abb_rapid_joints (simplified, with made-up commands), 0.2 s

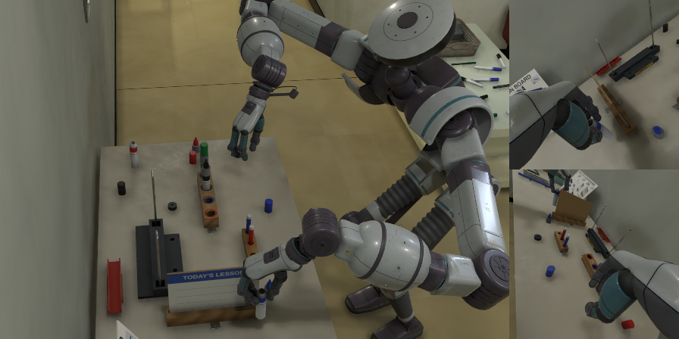R joints 145 62 -102 138 -110 63 -124, 589 -130 133, 1 0 -100, 89 45 1, 32, tips 21 32 153, 33 84 154, 9 85 154. L joints 96 65 -42 98 75 -74 7, 797 421 141, 1 0 -100, -95 33 -1, 15, tips 22 -39 153, 34 -74 155, 9 -74 155. Torso joints 287. Base. Camera 1307 1384 1384, -35 -70 -62, -91 41 4
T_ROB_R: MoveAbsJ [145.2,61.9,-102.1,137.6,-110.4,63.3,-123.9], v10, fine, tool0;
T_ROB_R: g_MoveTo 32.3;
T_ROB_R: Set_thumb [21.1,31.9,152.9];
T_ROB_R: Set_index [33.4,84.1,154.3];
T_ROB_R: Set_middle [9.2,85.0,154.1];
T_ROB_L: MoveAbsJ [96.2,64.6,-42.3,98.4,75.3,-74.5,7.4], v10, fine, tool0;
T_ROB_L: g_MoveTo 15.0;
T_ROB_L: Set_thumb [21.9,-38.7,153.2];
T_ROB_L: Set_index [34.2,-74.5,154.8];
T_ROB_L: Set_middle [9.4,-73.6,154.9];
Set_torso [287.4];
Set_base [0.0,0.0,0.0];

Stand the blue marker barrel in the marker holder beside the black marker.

T_ROB_R: MoveAbsJ [145.2,62.0,-102.0,137.6,-110.3,63.3,-123.9], v10, fine, tool0;
T_ROB_R: Set_thumb [20.9,31.6,153.0];
T_ROB_R: Set_index [33.3,84.5,154.3];
T_ROB_R: Set_middle [9.2,85.0,153.9];
T_ROB_L: MoveAbsJ [102.2,63.0,-42.7,97.2,77.5,-79.5,6.6], v300, fine, tool0;
T_ROB_L: g_MoveTo 0.6;
T_ROB_L: Set_thumb [22.5,-46.6,151.2];
T_ROB_L: Set_index [33.6,-70.9,153.7];
T_ROB_L: Set_middle [9.1,-68.7,152.9];
Set_base [-0.1,-0.1,0.0];
